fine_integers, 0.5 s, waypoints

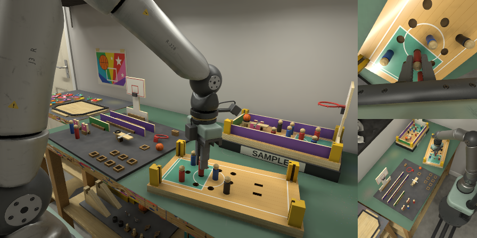R 420 -142 913, 0 0 -100, -53 -85 0, 15. Base. Camera -36 -403 1221, 76 56 -33, 60 -80 1
42047,-14195,91293,-30188,8576,-16,1454,0,0,0

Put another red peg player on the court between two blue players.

42104,-14236,89551,-30188,8546,-29,0,1,0,0
